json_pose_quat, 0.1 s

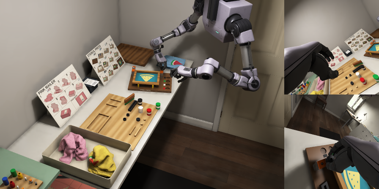R 230 -434 100, 0 -1 -100, -23 97 -1, 22, tips 14 27 124, 22 64 125, 5 65 125, -11 40 61, -27 38 55. L 434 181 411, 34 -41 -84, -54 65 -54, 40, tips 15 -19 124, 23 -74 126, 5 -74 125, -11 -40 66, -27 -38 59. Base. Camera 1238 1596 1450, -30 -75 -59, -93 37 1
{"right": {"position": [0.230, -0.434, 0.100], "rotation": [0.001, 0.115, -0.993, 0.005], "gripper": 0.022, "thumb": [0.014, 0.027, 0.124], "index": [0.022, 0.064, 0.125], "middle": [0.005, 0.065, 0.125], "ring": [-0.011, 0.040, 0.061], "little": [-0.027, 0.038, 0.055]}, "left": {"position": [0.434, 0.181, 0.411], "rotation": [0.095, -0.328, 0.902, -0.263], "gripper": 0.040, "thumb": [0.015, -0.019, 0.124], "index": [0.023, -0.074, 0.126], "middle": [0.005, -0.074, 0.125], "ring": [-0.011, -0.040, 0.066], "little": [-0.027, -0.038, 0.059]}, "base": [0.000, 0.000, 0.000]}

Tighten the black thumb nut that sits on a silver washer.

{"right": {"position": [0.230, -0.433, 0.100], "rotation": [0.000, -0.159, -0.987, 0.001], "gripper": 0.007, "thumb": [0.016, 0.041, 0.120], "index": [0.022, 0.059, 0.123], "middle": [0.005, 0.058, 0.122], "ring": [-0.011, 0.040, 0.059], "little": [-0.027, 0.039, 0.053]}, "left": {"rotation": [0.096, -0.328, 0.902, -0.262], "thumb": [0.015, -0.020, 0.124], "ring": [-0.012, -0.040, 0.066]}}
